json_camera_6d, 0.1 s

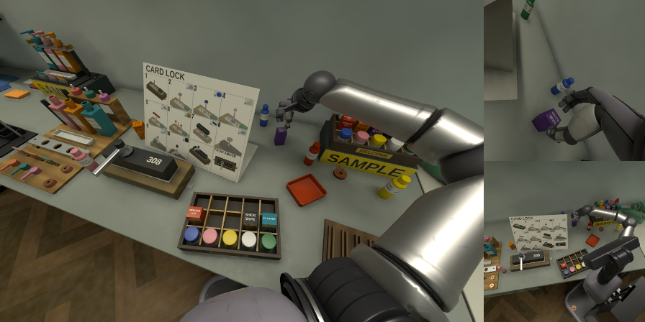R 143 -131 575, 0 63 78, -23 -76 61, 37, tips 13 14 104, 20 64 105, 6 64 105, -8 33 55. Base. Head -13 52. Camera 492, 0 -62 -78
{"arm": {"position": [0.143, -0.131, 0.575], "rotation": [-0.973, 0.179, -0.148, -0.232, -0.759, 0.609], "gripper": 0.037, "thumb": [0.013, 0.014, 0.104], "index": [0.020, 0.064, 0.105], "middle": [0.006, 0.064, 0.105], "ring": [-0.008, 0.033, 0.055]}, "base": [0.000, 0.000, 0.000], "head": [-0.220, 0.901]}

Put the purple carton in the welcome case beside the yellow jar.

{"arm": {"position": [0.152, -0.142, 0.598], "rotation": [-0.998, 0.057, -0.040, -0.069, -0.783, 0.619], "gripper": 0.037, "thumb": [0.013, 0.015, 0.104], "index": [0.020, 0.064, 0.105], "middle": [0.006, 0.064, 0.105], "ring": [-0.008, 0.033, 0.056]}, "base": [0.000, 0.000, 0.000], "head": [-0.220, 0.901]}
